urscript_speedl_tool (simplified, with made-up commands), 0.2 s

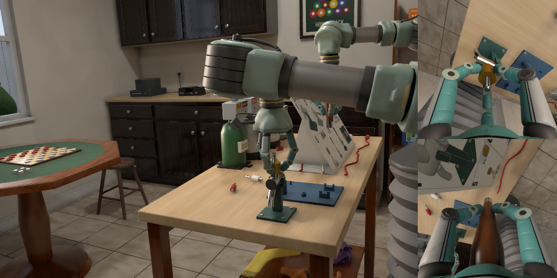R 378 198 1208, 0 100 0, 80 0 -60, 20, tips 0 -17 145, 16 9 145, -15 9 145. L 145 277 904, 0 100 0, -47 1 88, 26, tips 0 21 146, 18 -10 146, -18 -11 146. Base. Camera 411, -1 21 98, 100 7 0

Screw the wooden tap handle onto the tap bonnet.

right: speedl(in_tool([0.000, 0.000, 0.000, 0.00, 0.00, 0.00]), a=5)
right: rq_move(246)
right: set_thumb([0.000, 0.000, 0.000])
right: set_index([0.000, 0.000, 0.000])
right: set_middle([0.000, 0.000, 0.000])
left: speedl(in_tool([-0.005, 0.001, -0.001, 0.01, 0.00, 1.93]), a=5)
left: rq_move(235)
left: set_thumb([0.000, -0.006, 0.000])
left: set_index([-0.016, 0.010, -0.010])
left: set_middle([0.019, 0.005, -0.014])
set_base([0.000, 0.000, 0.00])
